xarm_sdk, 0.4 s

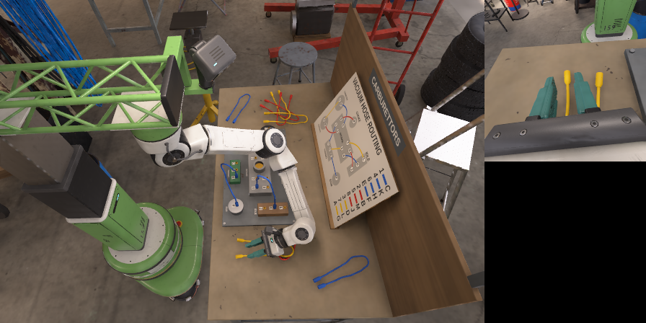R 554 -201 58, -85 -16 -50, -18 98 1, 30. Base. Camera 592 -495 1125, -5 55 -84, 100 0 -7
arm.set_servo_cartesian([554.3, -201.5, 58.1, 179.4, -60.3, -169.0])
arm.set_gripper_position(268)
base.move(0.0, 0.0, 0.0)

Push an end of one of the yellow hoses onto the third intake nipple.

arm.set_servo_cartesian([542.4, -203.6, 50.8, 180.0, -60.1, -171.0])
base.move(0.1, 0.0, 0.0)
